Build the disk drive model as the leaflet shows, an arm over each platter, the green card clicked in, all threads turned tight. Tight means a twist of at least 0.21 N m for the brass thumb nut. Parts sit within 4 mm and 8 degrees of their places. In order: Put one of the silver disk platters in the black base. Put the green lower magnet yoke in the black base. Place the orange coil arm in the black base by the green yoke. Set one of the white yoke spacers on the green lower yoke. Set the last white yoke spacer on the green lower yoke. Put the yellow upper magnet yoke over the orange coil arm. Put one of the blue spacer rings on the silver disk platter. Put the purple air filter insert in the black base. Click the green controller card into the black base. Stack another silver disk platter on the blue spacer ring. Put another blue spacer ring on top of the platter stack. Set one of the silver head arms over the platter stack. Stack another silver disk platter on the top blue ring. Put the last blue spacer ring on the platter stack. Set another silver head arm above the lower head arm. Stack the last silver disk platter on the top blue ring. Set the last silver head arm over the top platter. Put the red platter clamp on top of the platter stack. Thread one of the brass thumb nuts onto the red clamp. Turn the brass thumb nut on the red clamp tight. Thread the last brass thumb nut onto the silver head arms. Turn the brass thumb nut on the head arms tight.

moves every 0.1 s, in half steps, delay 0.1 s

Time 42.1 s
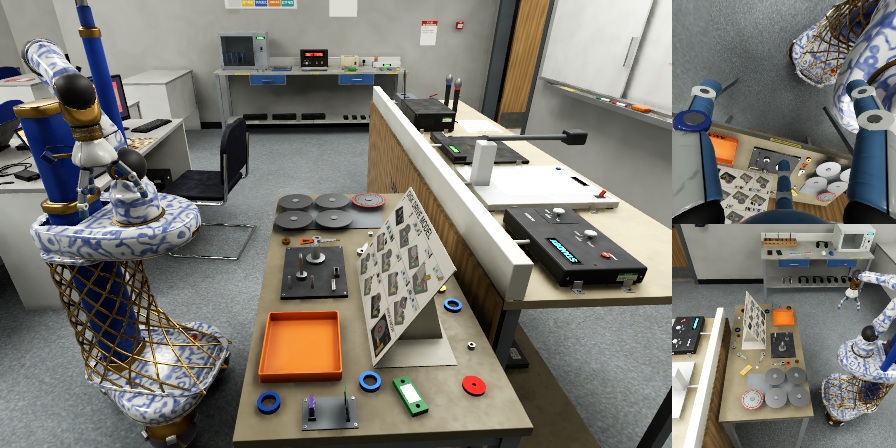C528 R363598474500600500514500599142t500418647i571541647m429541647e310525535

hold
R500494500
R500480500e500482500
R500462500e500464500
R500454500e500454500
R500454500e500456500
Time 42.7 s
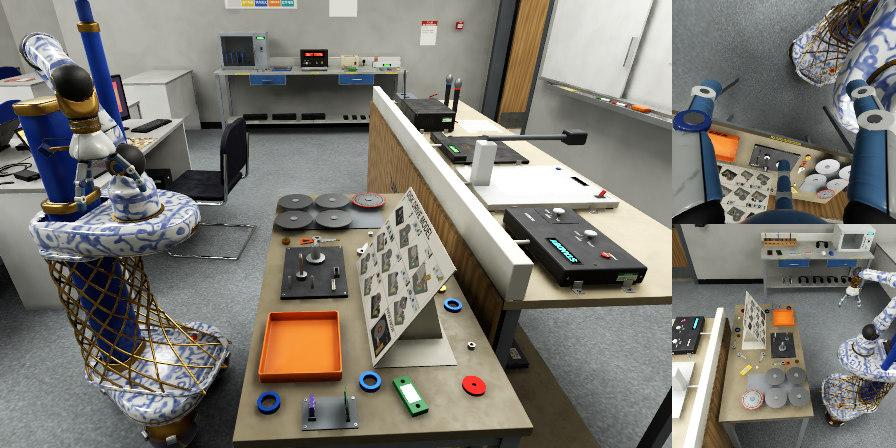C528 R363592474500600500514500599142t500418647i571541647m429541647e310519535

R500462500e501456498
R500480500e501470498
hold
hold
hold
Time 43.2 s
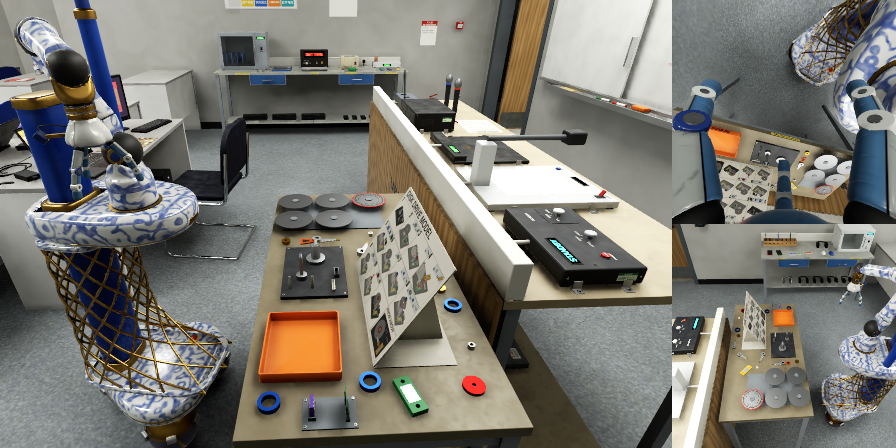C528 R363587474500600500514500599142t500418647i571541647m429541647e310513535

hold
hold
B502498500
B507493500
B515487500
R502500497 B522481500
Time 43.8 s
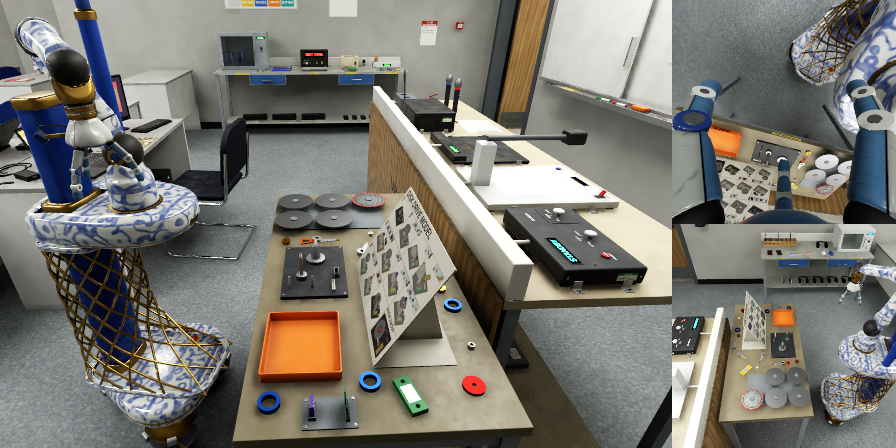C528 R365587471500600500514500599142t500418647i571541647m429541647e313513532

B528475500
B534469500
B539465500
B544461500
B547458500
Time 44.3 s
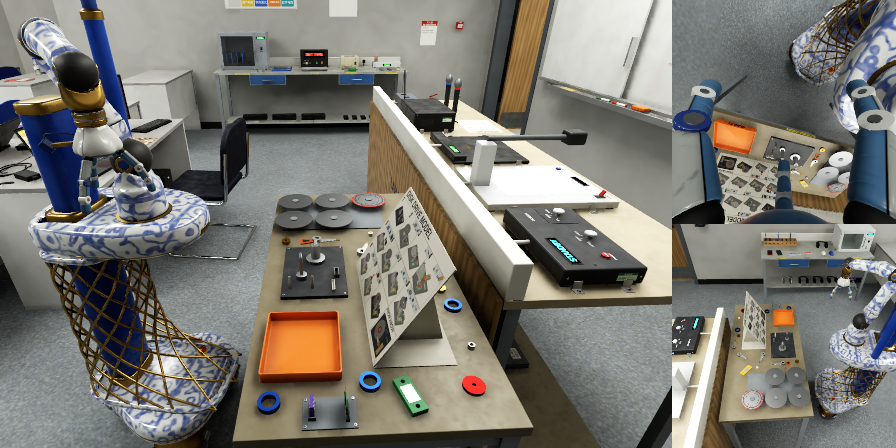C528 R383586450500600500514500599142t500418647i571541647m429541647e328513513

B550455500
B551453499
B552453499
B552454500
B549456500
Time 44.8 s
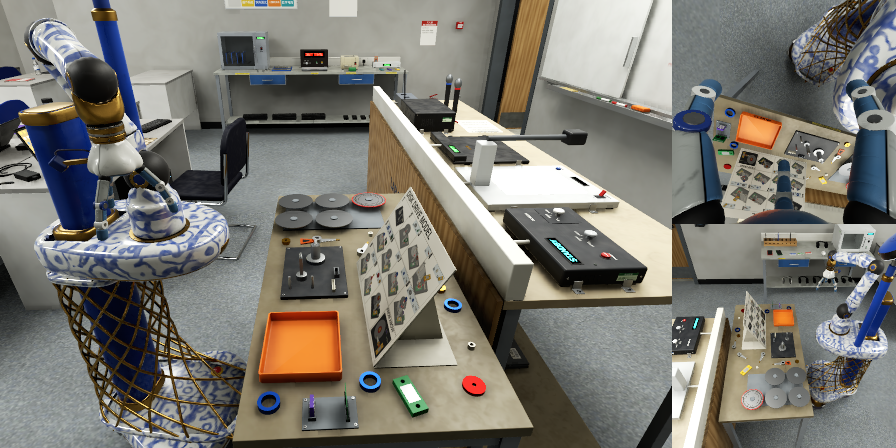C528 R406587422500600501514499599142t500418647i571541647m429541647e351513486

B546458500
B544460500
B540465500
B535469500
B528475500
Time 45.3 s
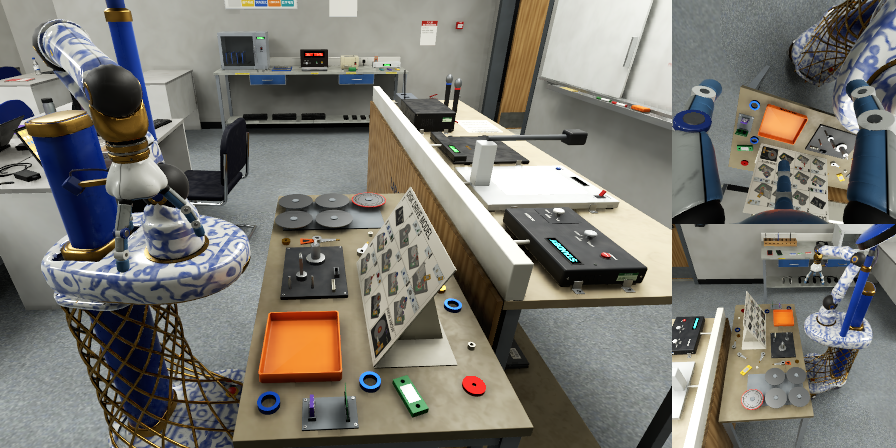C528 R424587401500600501514500599142t500418647i571541647m429541647e370513463

B521481500
B515487500
B507493500
hold
hold
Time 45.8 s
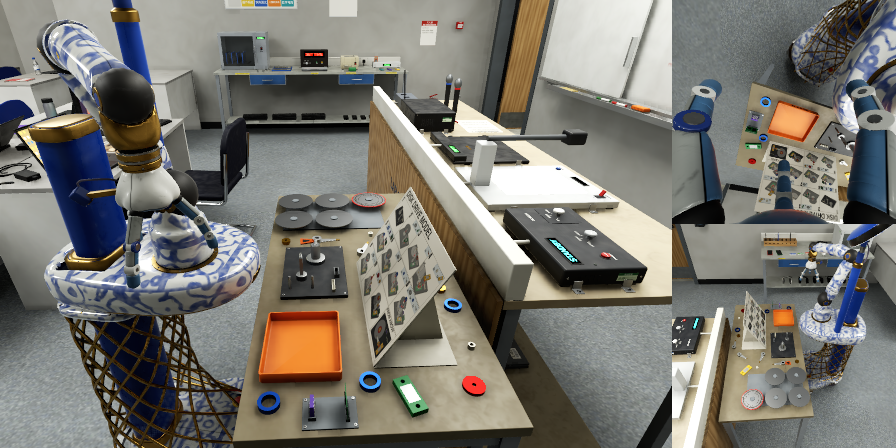C528 R428587395500600501514499599142t500418647i571541647m429541647e375513456

hold
hold
hold
hold
hold
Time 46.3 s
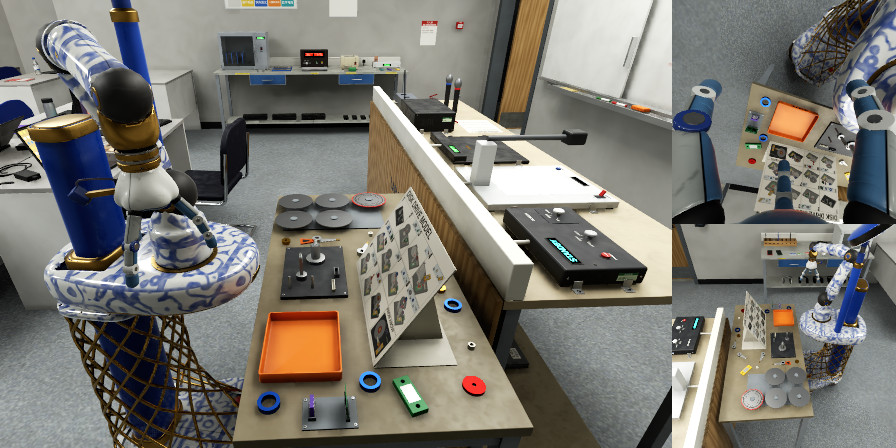C528 R428587395500600500514500599142t500418647i571541647m429541647e375513456

R515504507
R532510518
R562518532
R583526546
R598530560
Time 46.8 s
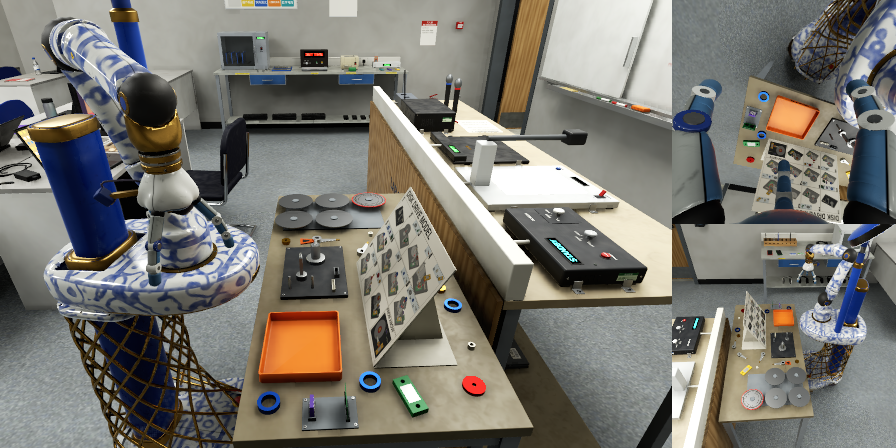C528 R442591403499600500514500599142t500418647i571541647m429541647e381511456

R603534572
R598534583
R590536592500500497500
R578536601500496497500
R570536607502494497500
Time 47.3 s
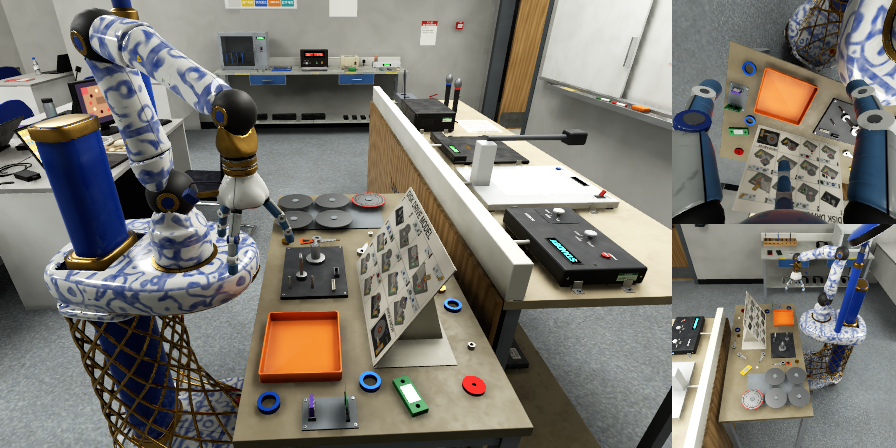C528 R463599424499600499513501599142t500418647i571541647m429541647e394508457

R562536611502494497500
R554536615501494498500
R545536620501492498500
R538536622502492497500
R529536623502492497500
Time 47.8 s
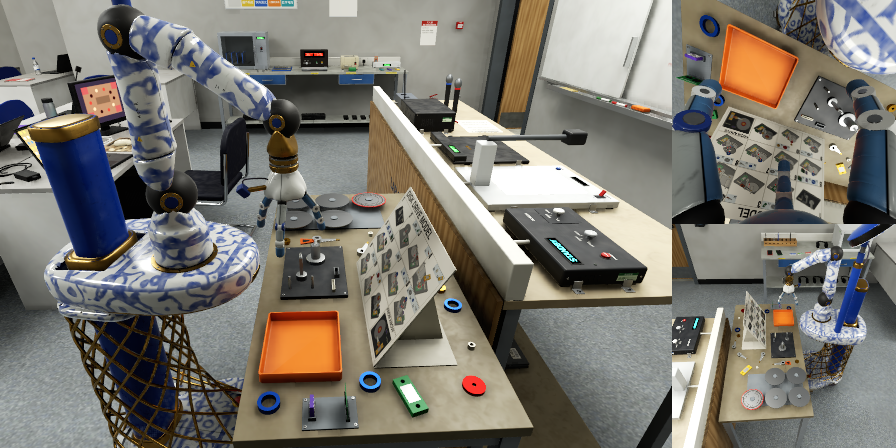C528 R476609454499600499507501600142t500418647i571541647m429541647e405507460

R525536625504492498500
R521536627503492500500
R516538628503494500500
R509538627502494497500
R506538627502492497500
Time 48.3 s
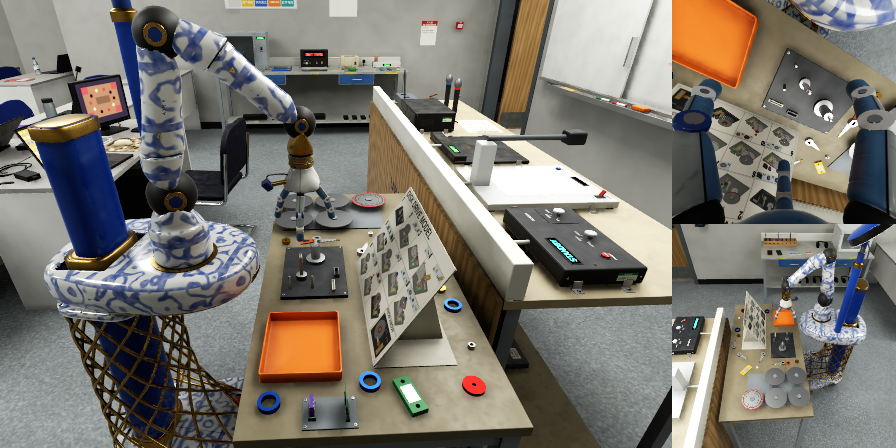C528 R480619487499600499501501600142t500418647i571541647m429541647e417508469

R502538629503492500500
R499538630503492500500
R494540629503494500500
R491540626504494498500e536524570
R487542628504492498500
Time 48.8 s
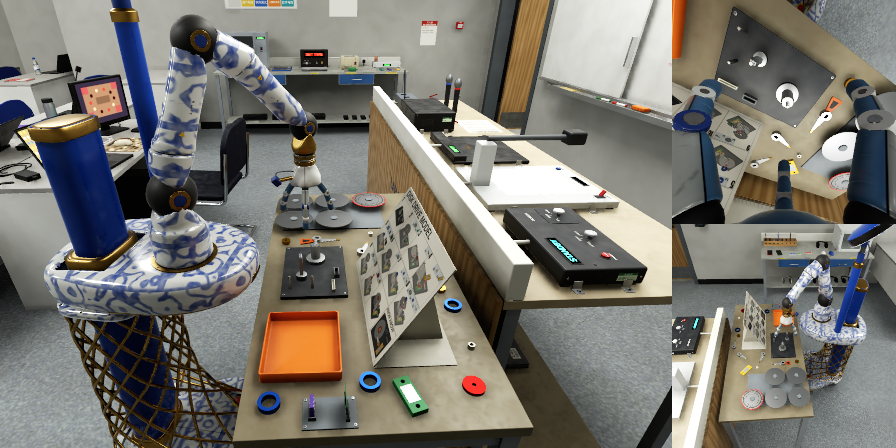C528 R478631523500600499494501600142t500418647i571541647m429541647e430513485

R486540627503492500500
R483542624503494500500
R480544625503494500500
R475544624
R474546622
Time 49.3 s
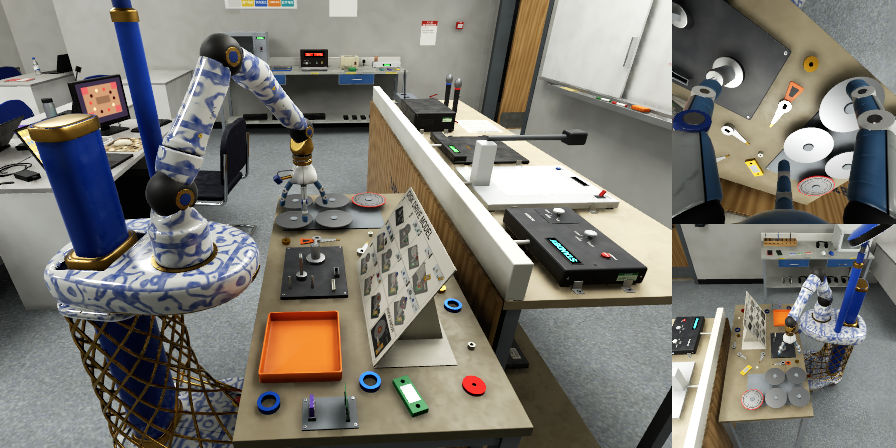C528 R473641552499600499489501599142t500418647i571541647m429541647e436523505

R471550623
R470550617e493562579
R469550606
R473544586
R479536558
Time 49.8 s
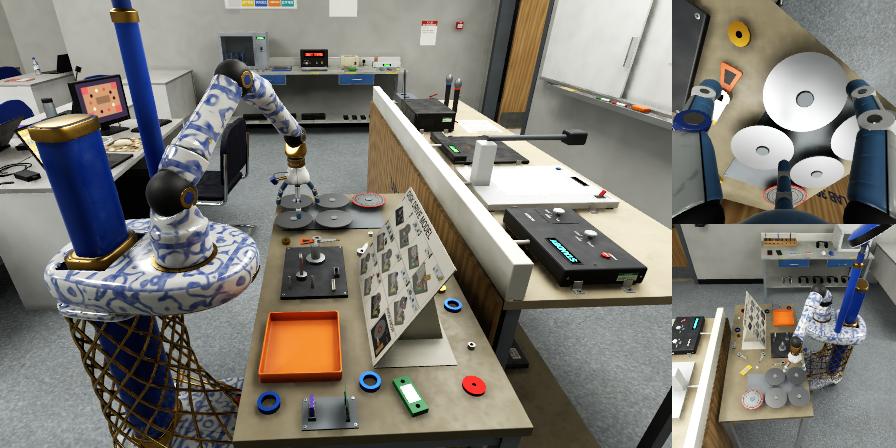C528 R465654579499600499489501599142t500418647i571541647m429541647e436539525

R488524534
R496512515
hold
hold
hold
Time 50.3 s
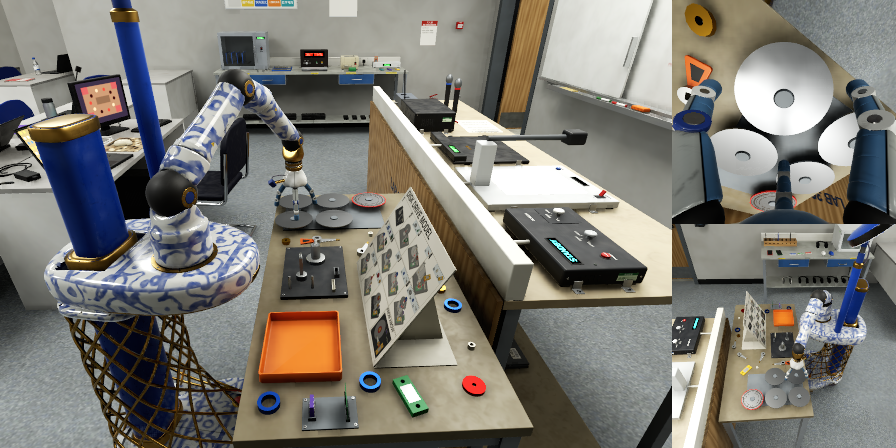C528 R464657584500600500489500599142t500418647i571541647m429541647e435543528

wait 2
R494508495
R486520492
R486538492
R491548493
R497544495
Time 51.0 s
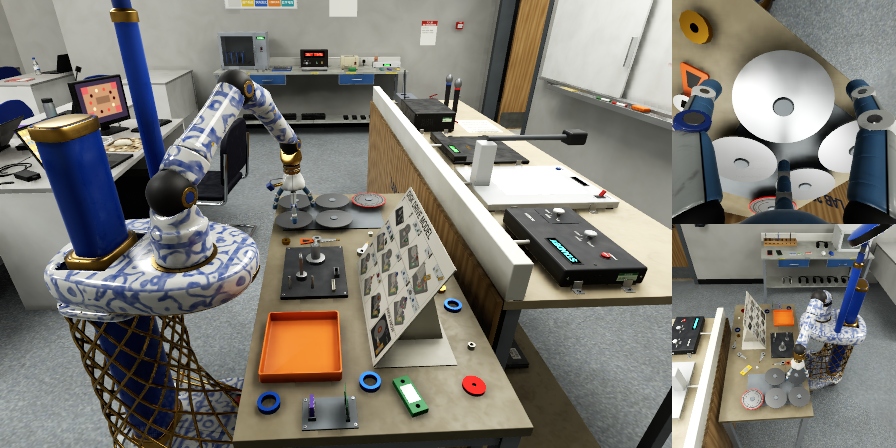C528 R461663582500600500489500599142t500418647i571541647m429541647e435545529

R500528500
R500514500
hold
hold
hold
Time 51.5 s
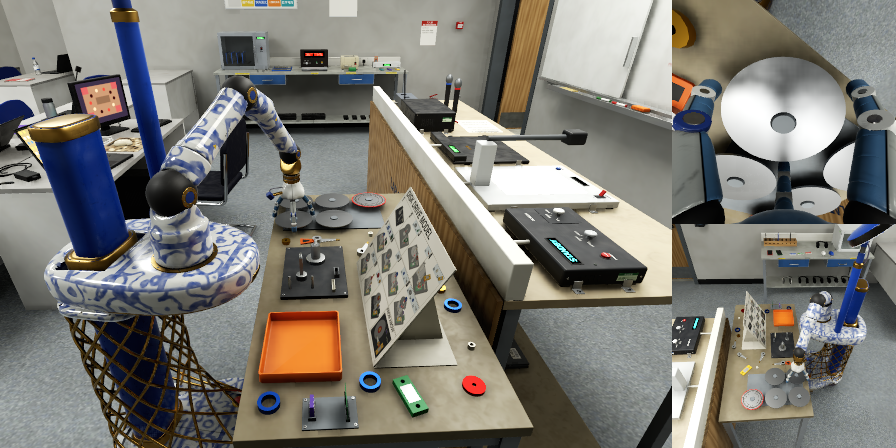C528 R461668582500600500489500599142t500418647i571541647m429541647e436547531

hold
Rt500503500i498499500m502499500
R501500498t500508500i493496500m507496500
Rt500505501i498499501m502499501
Rt500506502i492496503m508496503
R500500500t500498500i501500500m502499500
Ri502501499m502499499
Rt500502500i498498500m501499500
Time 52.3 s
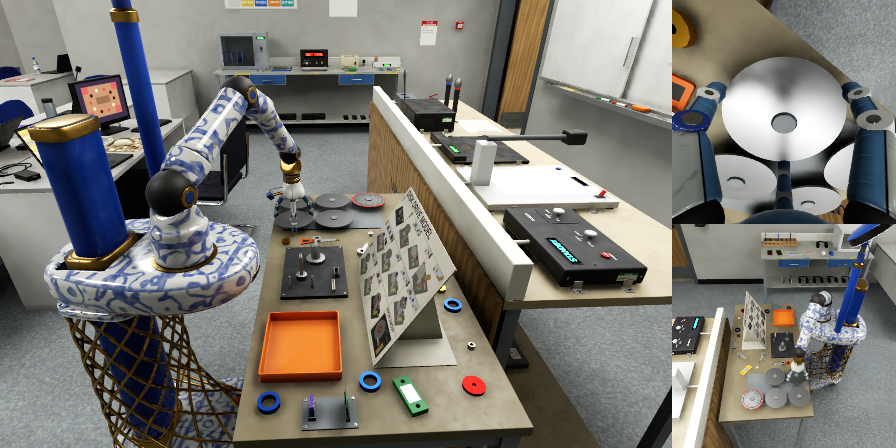C528 R461668582500600500489500599137t500422647i567539647m435538647e436547531

Rt500509502i489494503m509495503
R500492500t500515503i481489505m517490505
R500484500
R500478500
R498474499
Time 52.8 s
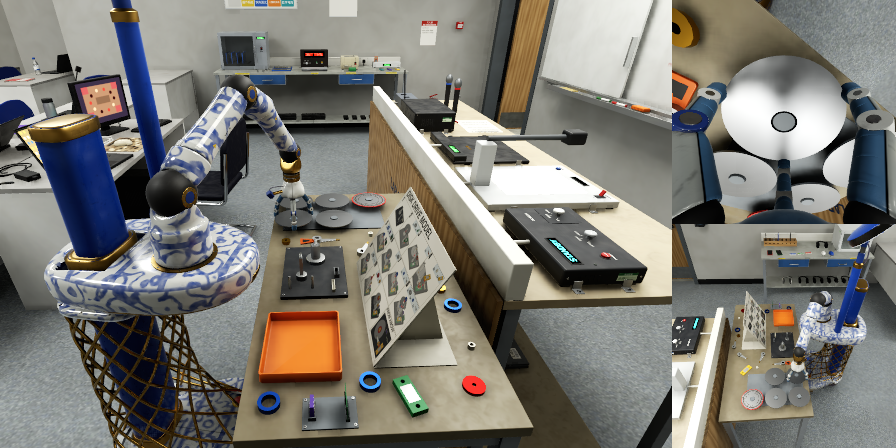C528 R461666582500600500489500599133t500425648i565538648m437536649e436546530

R500462497
R503452490
R512446463
R521444432
R527444409500502500500
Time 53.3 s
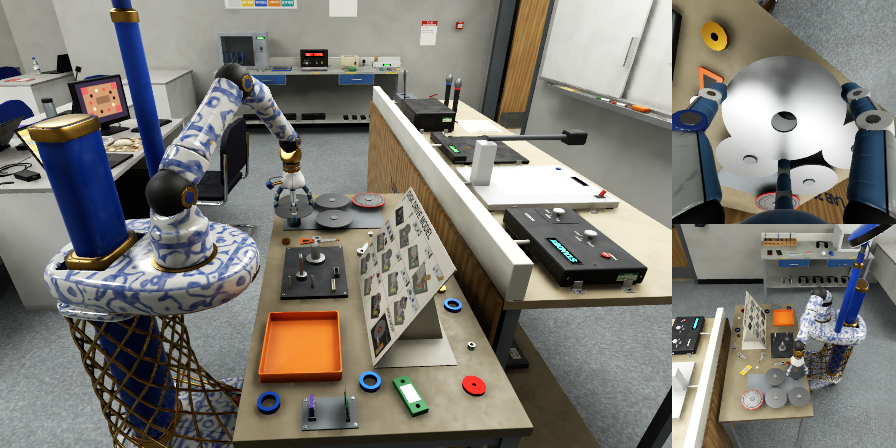C528 R464654575500600500489500599133t500425648i565538648m437537649e435536522

R531448397498504499500
R535454392497504500500
R539460388499504502500e500454433
R543470386499504502500
R544482387497506500500
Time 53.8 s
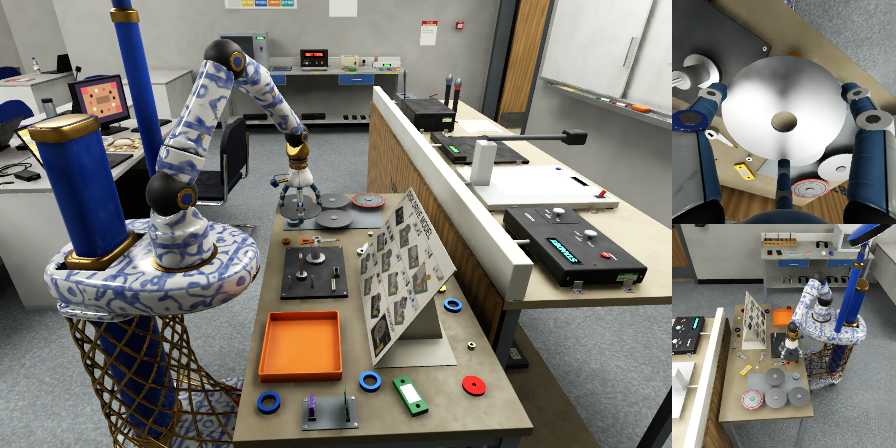C528 R475642544500600501493499600133t500425648i565538648m437536649e436522503

R549498388
R551512392497504500500
R544524410
R538530430
R525530456
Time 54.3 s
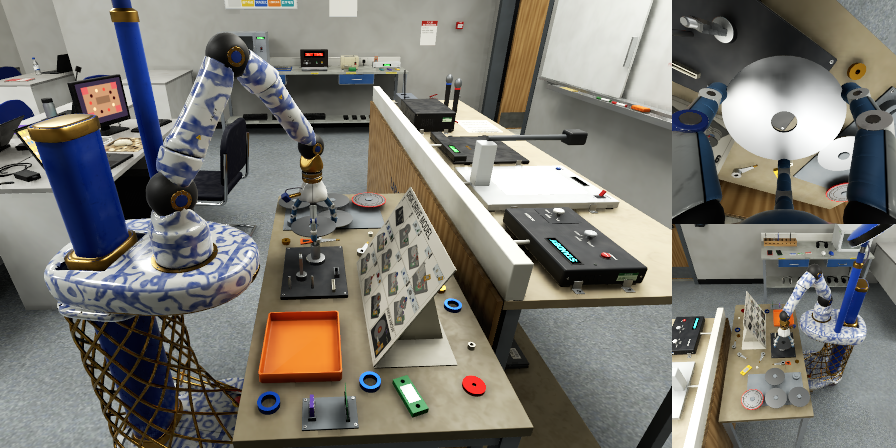C528 R485647523500600500495500600133t500425648i565538648m437536649e442521494

R512522479i484489504m515492503
R503512493
R501504498
hold
hold
R495500496
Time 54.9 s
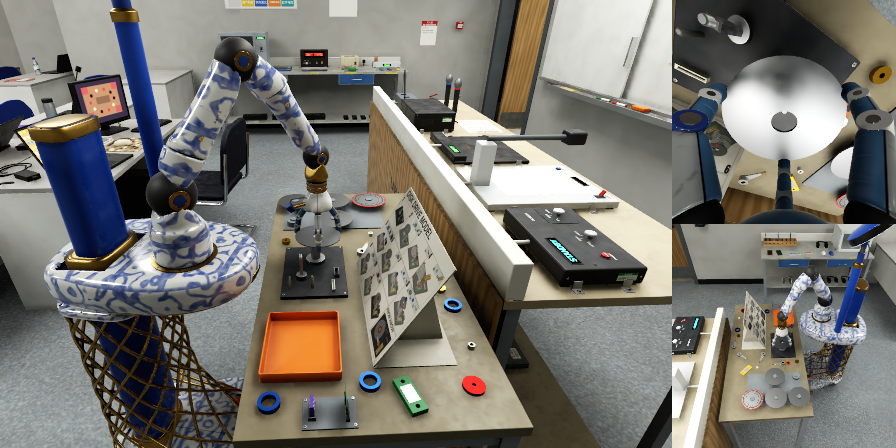C528 R487650520500600500495500600133t500425648i565538648m437537649e445522494

R492502494
R489504494
R489506494
R493518497
R497530498
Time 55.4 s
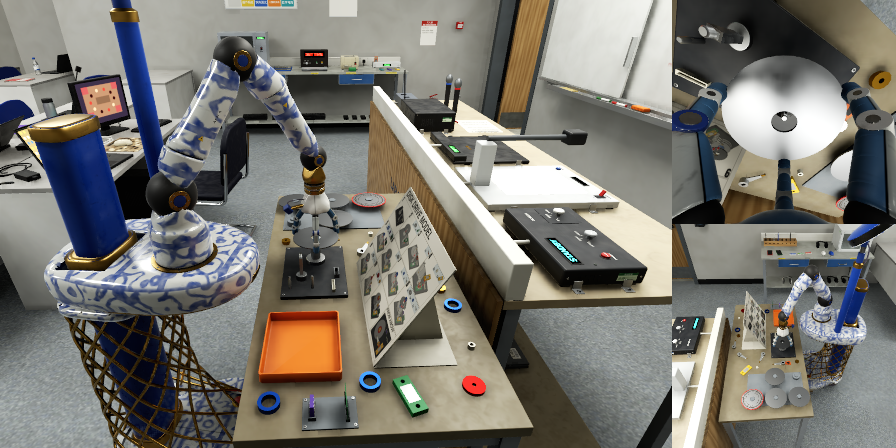C528 R485651519500600500495500600133t500425648i565538648m437537649e445522494

R500528500
R500518500
R500510500
R498510499
hold
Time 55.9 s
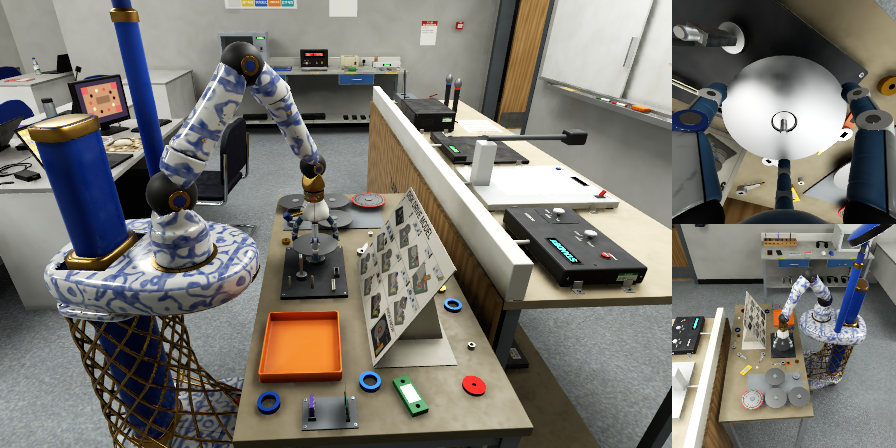C528 R485657519500600500495500600133t500425648i565538648m437537649e448525496

hold
R500498500
hold
R500500500
R500512500
R500526500t499514503i483489504m514492503
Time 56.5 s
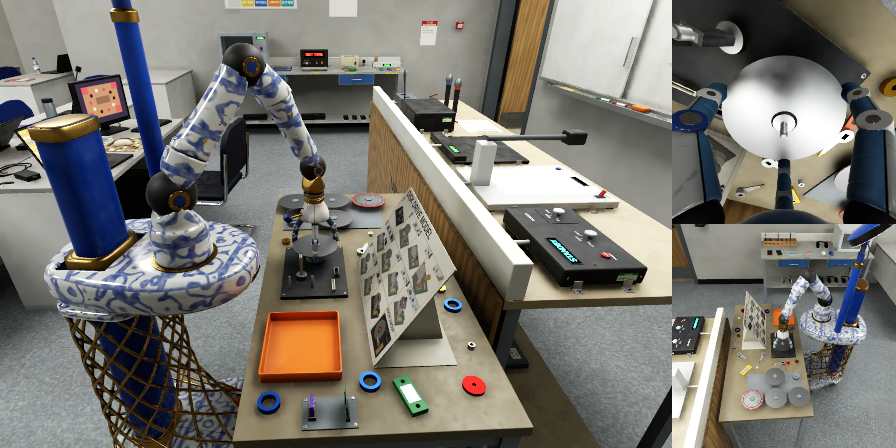C528 R485659518500600500495500600133t500425648i565538648m437537649e449526497

R500538500
R500542500
R500536500
R500524500
R500512500
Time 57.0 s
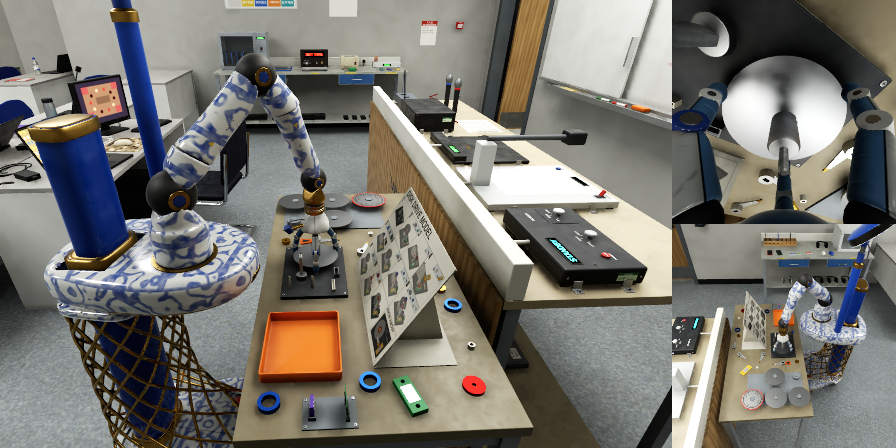C528 R485668519500600499495501600133t500425648i565538648m437537649e455532500

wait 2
Rt500510502i488491503m510494502
R500498500t500503501i496497501m503498501
Rt500499500i501500500m499500500
R500496500t500499500i501501500m499501500
R500492500t500498500m499501500
R498486499i500500501
